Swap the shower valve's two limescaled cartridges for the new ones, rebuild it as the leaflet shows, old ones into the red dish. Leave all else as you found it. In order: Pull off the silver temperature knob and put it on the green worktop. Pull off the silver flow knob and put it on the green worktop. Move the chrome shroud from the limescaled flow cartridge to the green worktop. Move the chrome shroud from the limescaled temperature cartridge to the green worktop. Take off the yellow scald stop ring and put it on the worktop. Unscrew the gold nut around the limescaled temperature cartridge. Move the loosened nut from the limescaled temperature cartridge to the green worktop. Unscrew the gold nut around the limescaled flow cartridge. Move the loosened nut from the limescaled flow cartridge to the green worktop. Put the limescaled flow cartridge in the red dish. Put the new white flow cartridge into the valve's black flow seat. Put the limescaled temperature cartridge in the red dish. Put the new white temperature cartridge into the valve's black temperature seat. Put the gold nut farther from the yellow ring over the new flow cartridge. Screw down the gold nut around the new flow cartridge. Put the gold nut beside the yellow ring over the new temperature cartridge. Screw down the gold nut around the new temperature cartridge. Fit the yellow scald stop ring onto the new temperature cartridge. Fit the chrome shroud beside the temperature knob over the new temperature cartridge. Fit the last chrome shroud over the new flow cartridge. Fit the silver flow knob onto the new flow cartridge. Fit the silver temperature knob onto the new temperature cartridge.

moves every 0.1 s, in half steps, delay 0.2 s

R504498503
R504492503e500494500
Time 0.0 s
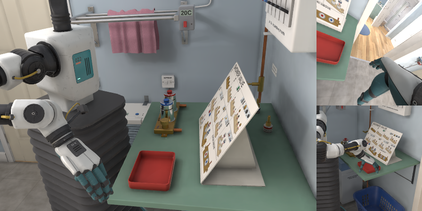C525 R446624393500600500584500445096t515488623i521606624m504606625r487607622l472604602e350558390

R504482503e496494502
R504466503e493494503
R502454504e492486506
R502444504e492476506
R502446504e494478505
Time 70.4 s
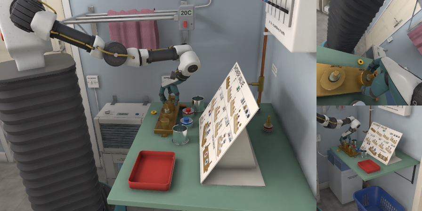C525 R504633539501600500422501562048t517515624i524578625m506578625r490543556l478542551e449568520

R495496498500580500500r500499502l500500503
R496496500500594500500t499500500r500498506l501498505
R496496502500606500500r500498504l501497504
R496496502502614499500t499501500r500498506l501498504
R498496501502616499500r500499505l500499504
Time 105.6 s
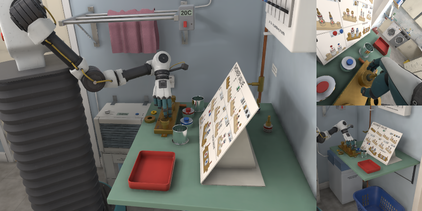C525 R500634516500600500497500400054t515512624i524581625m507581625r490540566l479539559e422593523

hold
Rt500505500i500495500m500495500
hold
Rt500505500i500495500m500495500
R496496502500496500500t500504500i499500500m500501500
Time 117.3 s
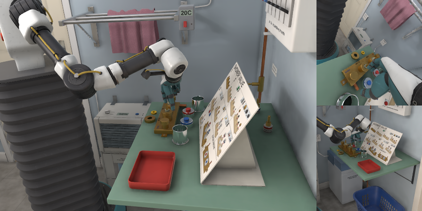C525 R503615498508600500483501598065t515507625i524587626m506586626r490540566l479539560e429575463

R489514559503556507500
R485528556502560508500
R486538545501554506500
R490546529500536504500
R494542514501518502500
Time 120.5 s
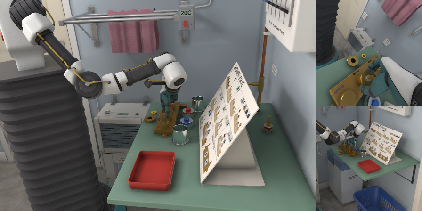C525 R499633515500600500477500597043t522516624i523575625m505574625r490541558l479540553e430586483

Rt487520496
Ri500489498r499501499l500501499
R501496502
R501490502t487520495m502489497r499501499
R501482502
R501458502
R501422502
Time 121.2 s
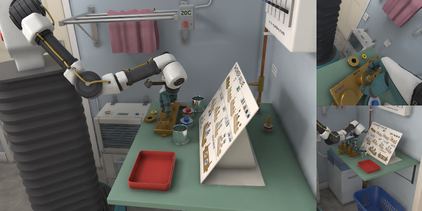C525 R499633515500600500476500597042t520516624i525574625m505574625r490542556l478542551e430586483

R496412497t505517497i498491498m499488497
R490422489498500501500t508508499i499493499m499493499r500501500
R480448472t506492504i500501502m500501503r500498511l501497509
R480474472t501492504i501502502m500501503
Rt500495504i501501502m500499503
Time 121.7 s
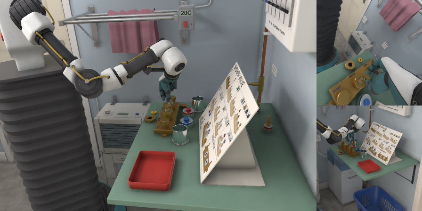C525 R499619515501600500476500597010t512537620i523562623m506562622r490543556l478542551e432582477

Rt500502501i500497500m500496500r500500502
Rt500505500i500496500m500495500
Rt500506500i500495500m500494500
Ri500496500m500495500
Rt500504500i500495500m500494500
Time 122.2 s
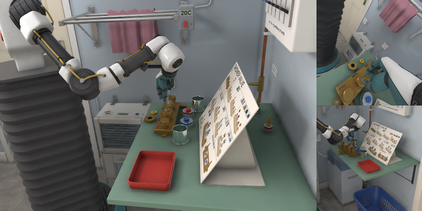C525 R497615511500600500476500597011t515533624i524560625m506558625r490540566l479538560e430580472

Rt500499500i500501500m500503500
R500498504500510500500t500484500i500516500m500519500
R503498512500520500500t500472500i500524500m500529500
R506500517500530500500t500472500i500527500
R507500519500536500500m500517500
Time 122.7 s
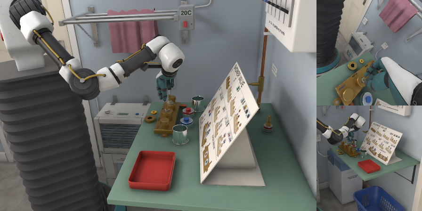C525 R497615511500600500478500598010t515534625i524560625m506559626r490540566l479538560e430581472

R506500517502540499500
R506500517501542497500
R503500512499560498500
R501498506500584500500
R498496501500602500500
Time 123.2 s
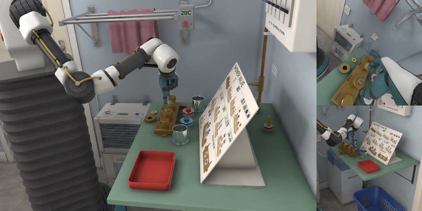C525 R499615515500600500505500600065t515506625i524587625m506586626r490540566l479538560e425583469

R496496502499608498500
R497498504499610498500
R497498504499608498500
R499498503500606500500
R499498503498606501500
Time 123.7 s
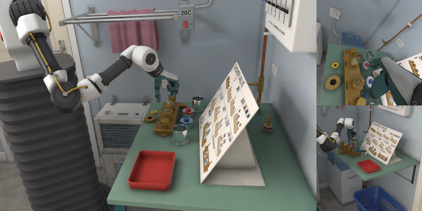C525 R499615515500600500581500559066t515506625i524587625m506587626r490540566l479538560e411592470

R499498503498608501500
R497498504498610501500
R497498504498612501500
R499498503496612502500
R499498503496612502500
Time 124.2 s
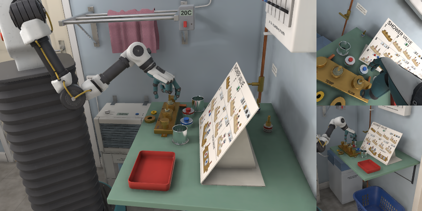C525 R499615515500600501595500469066t515506625i524587625m506587626r490540566l479538560e407602502

R499498503497612504500
R497506504499588503500
R497522504498546501500
R496538502498514501500
R496544500
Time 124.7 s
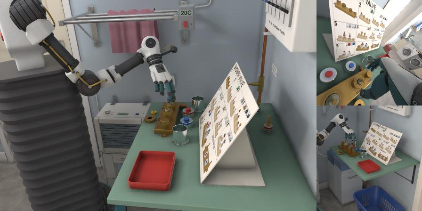C525 R500616515501600501533500406066t515506625i524587625m506587626r490540566l479538560e418596522

R496538502
R496528502
R496514502
R496504502
hold
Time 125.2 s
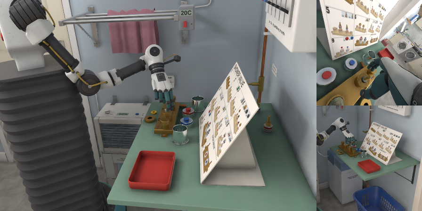C525 R500626515500600500527500404066t515506625i524587625m506587626r490540566l479538560e417597522

hold
R498496501
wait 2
R497510499t500504500i500495500m500495500
R499522498
R497528499t500504500i500495500m500495500
R498520501t500504500i500495500m500494500
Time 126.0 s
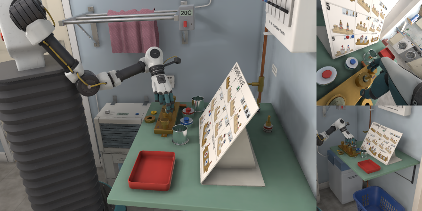C525 R499629515500600500527500404062t515508625i524584625m506584626r490540566l479538560e416597521

R498510501t500504500i500495500m500494500
R498502501t500504500i500495500m500494500
Rt500504500i500495500m500499500
Rt500504500i500495500m500500499
Rt500504500i499500500
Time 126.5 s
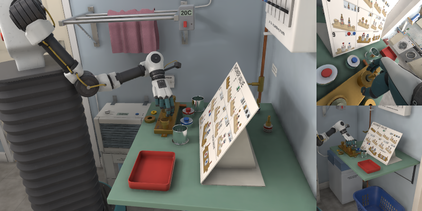C525 R500633515500600500527500404048t515513625i524577626m506577626r490540566l479538560e415597521

Ri499497499m500496499
Rt501514498i499492499m500491499r500500498l500501498
R498496501500498500500t502523495i499486498m500487497r500500497l501500497
R496496502500484500500t502525494i499485497m500486496l501500497
R496496502500466500500t502526494i499484497m499485496r500500497l501501497
R498496501502436499500t500526494r500500497l501501497
R499496503502410499500
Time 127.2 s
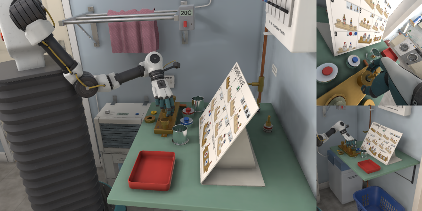C525 R499633515500600500534500406043t517517624i524575626m506576625r490540563l479539557e414598520

R499496503500396500500t494526493m501488496r500501497l500500498
R496496502500390500500t490525493m502488496l500500498
R494496501500388500500t485524494m502487496r500501497
R491494495499390498500t482522494i498489497m501485496r500501497l500501498
R490494489499392498500t490519495m500487496
